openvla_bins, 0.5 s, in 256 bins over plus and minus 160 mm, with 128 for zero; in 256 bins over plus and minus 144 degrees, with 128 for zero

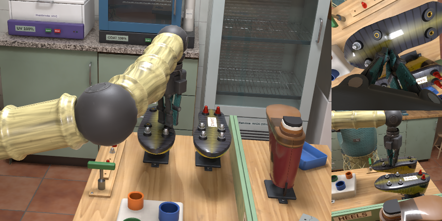R 7 23 1405, -5 91 41, 68 -27 68, 8. Camera 763, 5 -91 -40

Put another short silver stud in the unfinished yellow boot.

128 128 128 126 174 148 13
